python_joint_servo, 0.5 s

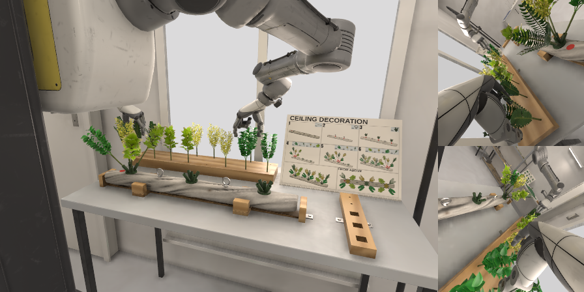R joints 65 44 -70 77 111 -54 -80, 713 -131 155, 25 8 -97, -29 96 0, 51, tips 11 5 134, 17 97 135, 7 47 80, -11 44 71. L joints 37 57 -35 76 99 -64 -84, 682 408 123, 28 2 -96, -6 100 0, 38, tips 12 -11 134, 16 -82 136, 7 -47 79, -11 -43 71. Torso joints 885. Base. Camera -272 -426 397, 88 38 -27, 39 -92 0
right.servo_j([1.143, 0.760, -1.223, 1.341, 1.937, -0.936, -1.391])
right.gripper.move(0.051)
right.move_thumb(0.011, 0.005, 0.134)
right.move_index(0.017, 0.097, 0.135)
right.move_middle(0.007, 0.047, 0.080)
right.move_ring(-0.011, 0.044, 0.071)
left.servo_j([0.652, 0.987, -0.609, 1.330, 1.727, -1.118, -1.463])
left.gripper.move(0.038)
left.move_thumb(0.012, -0.011, 0.134)
left.move_index(0.016, -0.082, 0.136)
left.move_middle(0.007, -0.047, 0.079)
left.move_ring(-0.011, -0.043, 0.071)
torso.move(0.885)
base.move(0.000, 0.000, 0.000)

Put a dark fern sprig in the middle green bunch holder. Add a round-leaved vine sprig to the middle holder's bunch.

right.servo_j([1.110, 0.729, -1.223, 1.297, 1.926, -0.918, -1.432])
right.move_thumb(0.011, 0.004, 0.134)
left.servo_j([0.670, 1.047, -0.583, 1.421, 1.740, -1.154, -1.380])
left.gripper.move(0.020)
left.move_thumb(0.012, -0.021, 0.133)
left.move_index(0.017, -0.072, 0.134)
left.move_middle(0.007, -0.047, 0.073)
left.move_ring(-0.011, -0.043, 0.066)
